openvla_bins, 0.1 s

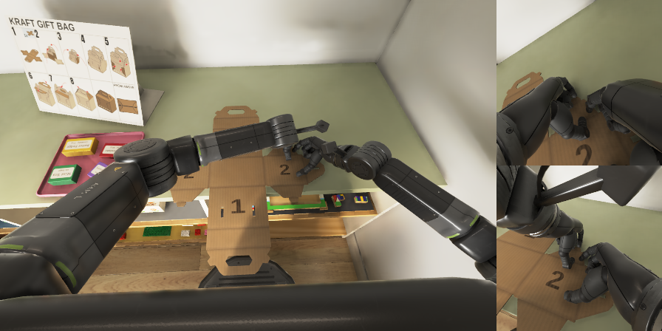R 158 -15 684, -53 46 71, -5 -85 52, 51, tips 18 1 124, 16 91 126, 6 44 74, -10 40 66, -21 39 59. L 131 -56 729, 21 57 79, 4 81 -59, 29, tips 16 -17 107, 16 -78 107, 6 -44 74, -10 -40 66, -21 -39 60. Base. Head -2 57. Camera 1390, 0 -52 -85

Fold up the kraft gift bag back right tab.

128 128 128 128 128 128 95 127 126 128 127 129 128 128 128 127 128 128 128 128 128 128 128 128 127 128 128 128 75 128 128 128 127 128 129 128 128 128 128 128 128 128 128 128 128 128 128 128 128
